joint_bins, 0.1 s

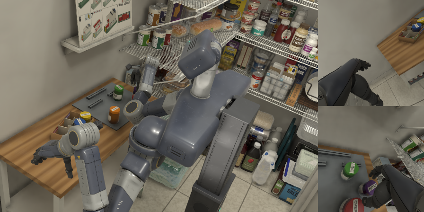R joints -13 58 67 91 -41 -76 -24, 521 -455 113, 0 0 -100, 76 -65 0, 63, tips 15 8 124, 24 86 125, 7 85 125, -10 40 66, -21 39 59. L joints -90 -60 136 131 75 -109 18, 331 343 241, 0 0 -100, -100 0 0, 96, tips 15 12 123, 21 -106 124, 4 -106 125, -13 -107 122, -28 -104 102. Torso joints 592. Base. Camera -225 932 1070, 32 -77 -56, -85 -49 18

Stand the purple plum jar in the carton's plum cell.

133 129 128 126 129 128 125 168 128 128 128 128 128 128 128 128 128 128 128 128 128 128 128 128 128 128 128 128 128 128 255 128 128 128 128 128 128 128 128 128 128 128 128 128 128 128 128 128 128 128
